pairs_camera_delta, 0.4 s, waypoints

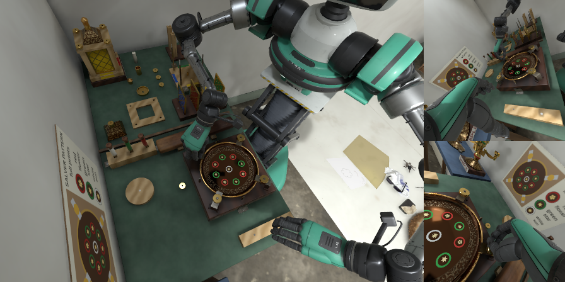R -52 46 784, -8 49 87, -56 70 -44, 0, tips 30 53 116, 23 59 125, 5 61 125, -10 43 56, -22 41 51. L 219 246 570, -23 41 89, 83 56 -4, 92, tips 15 7 124, 21 -100 126, 4 -101 125, -12 -101 122, -27 -100 105. Base. Camera 805, 8 -50 -86

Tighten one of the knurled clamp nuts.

R: position x=+1 y=-10 z=+5 rotation rx=+2.0 ry=-12.7 rz=-23.7 grip=+42 thumb thumb_x=-15 thumb_y=-40 thumb_z=+9 index index_x=+1 index_y=+15 index_z=+1 middle middle_x=+1 middle_y=+13 middle_z=+0 ring ring_x=+0 ring_y=-2 ring_z=+8 little little_x=+1 little_y=-3 little_z=+8 | L: position x=+0 y=-3 z=+0 rotation rx=-0.3 ry=+0.2 rz=-0.1 grip=-1 thumb thumb_x=+0 thumb_y=+0 thumb_z=+0 index index_x=+0 index_y=-1 index_z=-1 middle middle_x=+0 middle_y=+0 middle_z=+0 ring ring_x=+0 ring_y=+0 ring_z=+0 little little_x=+0 little_y=+0 little_z=+0 | base forward=+0 left=+0 turn_left=+0.0
